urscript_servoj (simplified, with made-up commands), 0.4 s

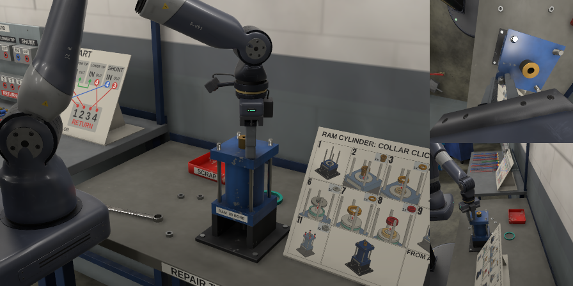R joints 47 30 86 0 64 12, 363 -323 246, 0 0 -100, 85 53 0, 19. Torso joints 561. Base. Camera -528 -850 665, 77 53 -36, 57 -82 -2
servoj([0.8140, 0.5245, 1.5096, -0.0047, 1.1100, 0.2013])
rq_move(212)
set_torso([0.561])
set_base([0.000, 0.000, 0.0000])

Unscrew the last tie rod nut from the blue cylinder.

servoj([0.8110, 0.5289, 1.5029, 0.0015, 1.1122, -0.6731])
rq_move(227)
set_base([0.000, 0.000, 0.0002])
